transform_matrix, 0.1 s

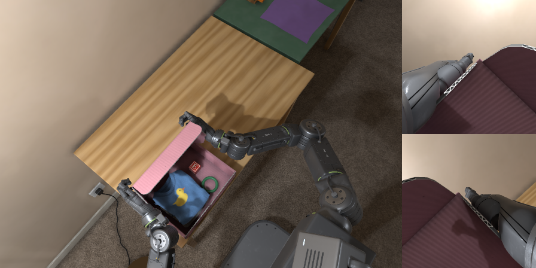R 601 -118 236, 62 79 -1, 78 -61 11, 0, tips 54 80 67, 19 68 88, 4 71 93, -11 66 89, -27 58 76. L 603 90 237, 61 -80 -1, -79 -60 -11, 0, tips 55 -80 67, 20 -68 88, 4 -71 94, -11 -66 89, -27 -58 77. Base. Camera 275 125 1116, 27 -29 -92, -78 -62 -4
right matrix: -0.081 0.782 0.618 0.601 0.073 -0.614 0.786 -0.118 0.994 0.109 -0.007 0.236; gripper: 0.000; thumb: 0.054 0.080 0.067; index: 0.019 0.068 0.088; middle: 0.004 0.071 0.093; ring: -0.011 0.066 0.089; little: -0.027 0.058 0.076
left matrix: -0.083 -0.791 0.606 0.603 -0.070 -0.602 -0.795 0.090 0.994 -0.108 -0.006 0.237; gripper: 0.000; thumb: 0.055 -0.080 0.067; index: 0.020 -0.068 0.088; middle: 0.004 -0.071 0.094; ring: -0.011 -0.066 0.089; little: -0.027 -0.058 0.077
base: 0.000 0.000 0.000

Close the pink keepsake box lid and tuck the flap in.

right matrix: -0.087 0.777 0.624 0.601 0.073 -0.620 0.781 -0.114 0.994 0.113 -0.003 0.236; gripper: 0.001; thumb: 0.053 0.081 0.067; ring: -0.011 0.065 0.089; little: -0.026 0.058 0.077
left matrix: -0.089 -0.786 0.612 0.603 -0.073 -0.608 -0.791 0.085 0.993 -0.115 -0.004 0.237; thumb: 0.054 -0.080 0.068; middle: 0.004 -0.070 0.094; ring: -0.011 -0.067 0.090
